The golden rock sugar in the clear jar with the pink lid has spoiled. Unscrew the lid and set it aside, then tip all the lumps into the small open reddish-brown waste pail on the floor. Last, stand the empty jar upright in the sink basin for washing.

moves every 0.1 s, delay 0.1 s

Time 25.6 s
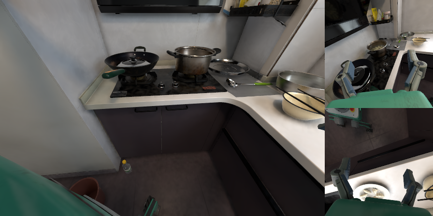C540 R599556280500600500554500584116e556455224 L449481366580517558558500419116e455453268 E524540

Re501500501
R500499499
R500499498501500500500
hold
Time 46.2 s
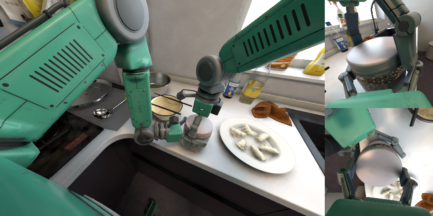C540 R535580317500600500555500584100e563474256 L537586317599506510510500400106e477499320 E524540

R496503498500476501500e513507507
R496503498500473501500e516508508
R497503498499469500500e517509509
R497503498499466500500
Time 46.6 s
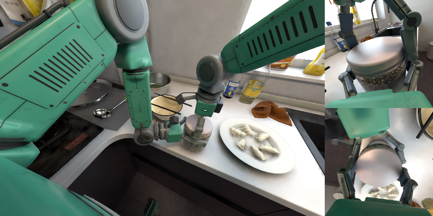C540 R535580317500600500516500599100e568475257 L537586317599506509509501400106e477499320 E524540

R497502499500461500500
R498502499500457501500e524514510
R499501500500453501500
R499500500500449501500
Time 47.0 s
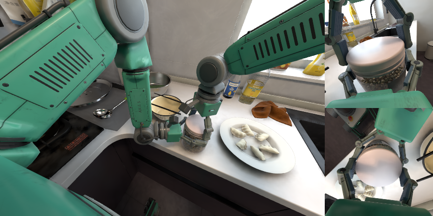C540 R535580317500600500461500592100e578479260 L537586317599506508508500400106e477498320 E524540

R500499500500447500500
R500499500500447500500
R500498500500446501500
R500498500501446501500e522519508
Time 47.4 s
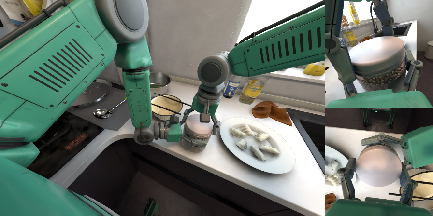C540 R535579316500600499404500527100e586485262 L538586317599507508508500400106e477498319 E524540

R500498501501447501500
R500498501501447501500e518520508
R499498501501446501500
R499498501501446501500e515520507
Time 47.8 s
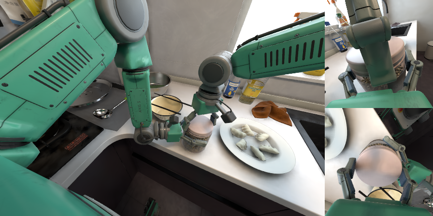C540 R535579316500600499409500459100e593492265 L537586317599506508508500400106e477498320 E524540

R499498500501447501500
R499498500500447501500e512520506
R499498500500446501500
R499498500500446501500e510519506
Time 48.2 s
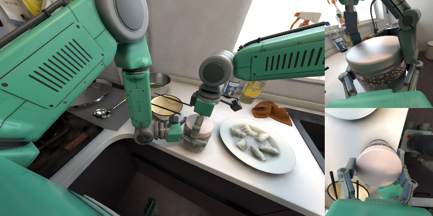C540 R535579316500600499466499406100e598499267 L537586317599506508508500400106e477498319 E524540

R499498500500447501500
R499498499500447501500e508517505
R498498499500447501500
R499498499500447501500e506516504
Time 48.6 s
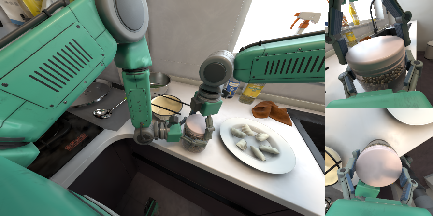C540 R535579317500600499543499410100e602505268 L537586317599506508508501400106e477498319 E524540

R499498499500447501500
R499498499500447501500e505515504
R499498499500452500500
R499498499500463500500e503511503
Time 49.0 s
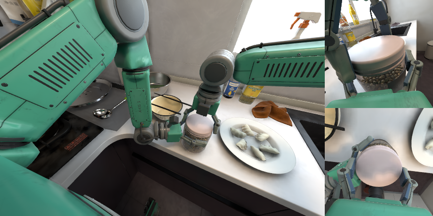C540 R535579317500600500596499472100e604510270 L537586317599506508508501400106e477498319 E524540

R499497499500476500500
R500496499
R500492499500498500500
R500487499
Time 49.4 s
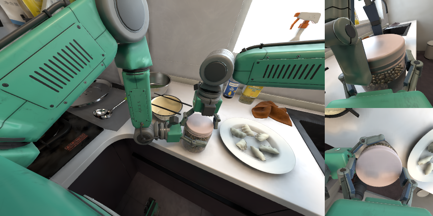C540 R535577317500600499599500486100e604511270 L538586317599506508508501400106e477499319 E524540

R500485499
R500484499
R500487499
hold
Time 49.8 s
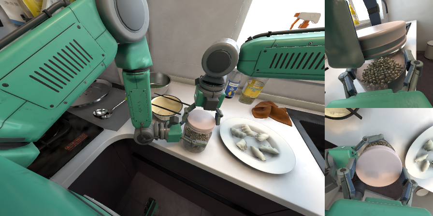C540 R535571317500600500599500486100e604508269 L538586317599506508508501400106e477499319 E524540

hold
hold
hold
R506498508500508500500e501505501
R513498518501518500500e501505501
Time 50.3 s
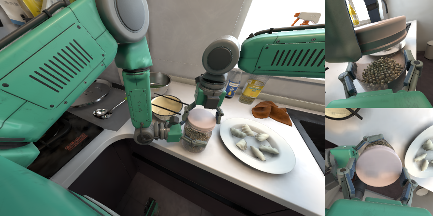C540 R536571318500600499598499482100e604508269 L538586317599506508508501400106e477498319 E524540

R519498527501525501500e500504502
R523497532500530500500e497503503
R525497534500532500500e494503504
R524498534501532500500e492503505
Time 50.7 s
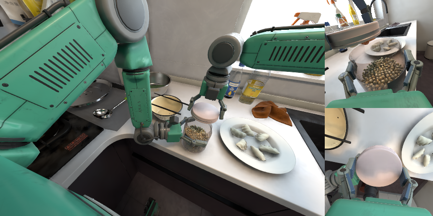C540 R544571330500600499585500447100e603510270 L538586317599506508508501400106e477498319 E524540

R524497534501532500500e490505507
R524499533501532499500e488508509
R521508528501533499500
R516520523501533500500
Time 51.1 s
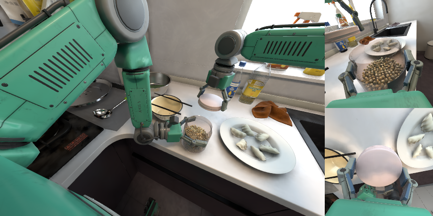C540 R555571345500600500549500413100e599512273 L538586317599506508508501400106e477498319 E524540

R511534516501532500500
R507545511501532500500e494526511
R506550508500532500500e495529509
R506549507500531500500e493529509
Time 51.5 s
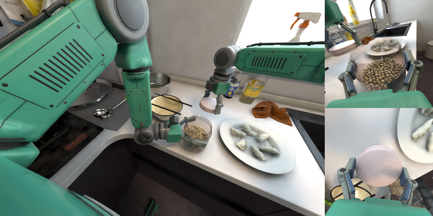C540 R560588352499600500502500400100e596522276 L538586317599506508508501400106e477498319 E524540

R504539505501522500500e494523507
R502529502501512500500e495519506
R500518500501505500500e497513503
R500511499e498511503
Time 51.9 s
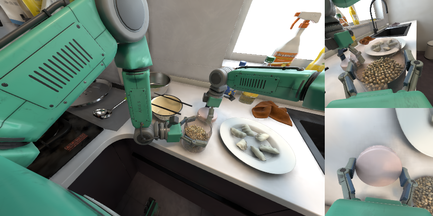C540 R561604354499600500473500404100e595529278 L538586316599506508508501400106e477498319 E524540

R500504499
hold
hold
hold
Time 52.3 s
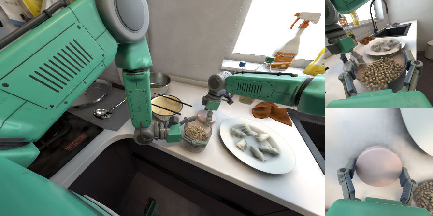C540 R561607354499600501473500404100e595530278 L538586316599506508508501400106e477499319 E524540

R500499499500500500516
hold
hold
hold
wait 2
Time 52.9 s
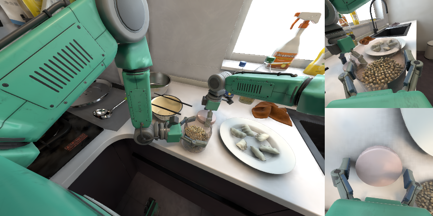C540 R561607354499600501473500404116e595531278 L538586316599506508508501400106e477499319 E524540

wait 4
R500493499 L500497499
R500484499 L500491499
R500473498 L500484499
R500465496 L500478499
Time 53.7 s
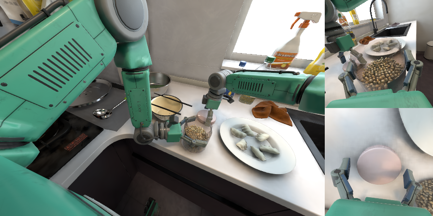C541 R561601354499600501473500404116e595527277 L537584316599506508508499400106e476496318 E524540

R501457491 L500476498
R503450482e512473489 L500475499e493480489
R505446475e518470483 L500475499e493480488
R507444470e520468480 L500476498e491481489
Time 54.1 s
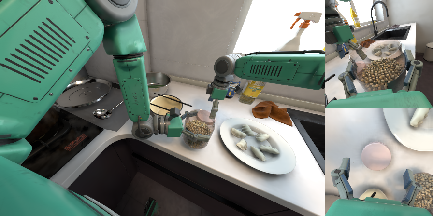C540 R562583349499600501473501404116e601513271 L537575316600506508508499400106e472486313 E524540

R508444467499502500500e519468477 L500477499e490482489
R508446464499504500500e519470475 L500476500e490484488
R508458462499509500500 L498476501e489484488
R508474462499516500500 L496477502500499499500
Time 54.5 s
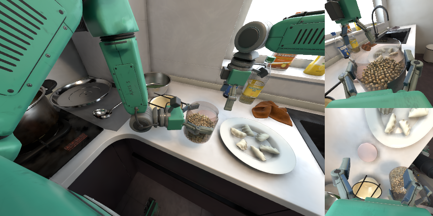C540 R566559333500600501466501406116e610499260 L537564317600506508508500400106e468478308 E524540

R508486464499521500500 L490480507500496499500
R508490465499522500500 L480484516500494499500
R507491465499522500500 L473488521500492499500
R507491465499522500500e515490476 L470491523500491499500e481495502
